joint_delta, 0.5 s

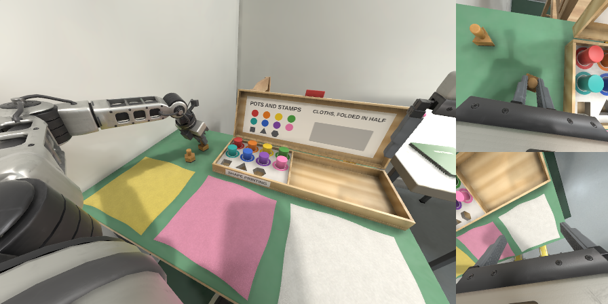R joints 124 27 -102 85 -61 97 -123, 452 -112 249, 0 0 -100, 0 -100 0, 110. L joints 96 83 -101 98 -102 57 24, 493 464 60, 50 4 -87, 8 -100 0, 19. Torso joints 233. Base. Head 36 36. Camera 111 51 401, 65 48 -59, 59 -81 0

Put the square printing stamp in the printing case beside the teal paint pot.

R497502498505498495502500 L571488517562481608600494 T504 B500500500 E500500
